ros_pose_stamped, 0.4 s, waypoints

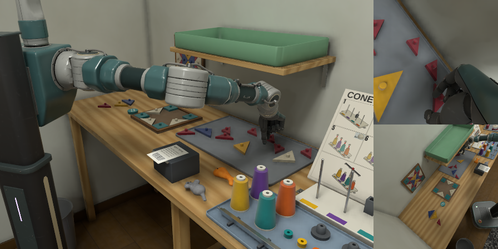R 336 -685 63, 1 0 -100, 98 -22 1, 12, tips 15 27 124, 15 66 125, 6 43 74, -10 40 66, -22 40 59. Base. Camera -732 -727 558, 88 28 -39, 29 -96 -3
pose: {position: {x: 0.3358, y: -0.6850, z: 0.0633}, orientation: {x: 0.780, y: 0.625, z: 0.002, w: 0.005}}
gripper: {position: 0.0123}
thumb: {thumb_x: 0.0151, thumb_y: 0.0274, thumb_z: 0.1245}
index: {index_x: 0.0150, index_y: 0.0662, index_z: 0.1253}
middle: {middle_x: 0.0062, middle_y: 0.0433, middle_z: 0.0743}
ring: {ring_x: -0.0097, ring_y: 0.0398, ring_z: 0.0661}
little: {little_x: -0.0216, little_y: 0.0396, little_z: 0.0590}
base: {forward: 0.0000, left: 0.0000, turn_left: 0.000}

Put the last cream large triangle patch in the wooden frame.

pose: {position: {x: 0.2993, y: -0.7634, z: 0.0576}, orientation: {x: 0.739, y: 0.674, z: 0.004, w: 0.003}}
gripper: {position: 0.0128}
thumb: {thumb_x: 0.0150, thumb_y: 0.0269, thumb_z: 0.1245}
index: {index_x: 0.0147, index_y: 0.0657, index_z: 0.1255}
middle: {middle_x: 0.0060, middle_y: 0.0434, middle_z: 0.0745}
little: {little_x: -0.0214, little_y: 0.0395, little_z: 0.0587}
base: {forward: -0.0002, left: 0.0001, turn_left: 0.000}
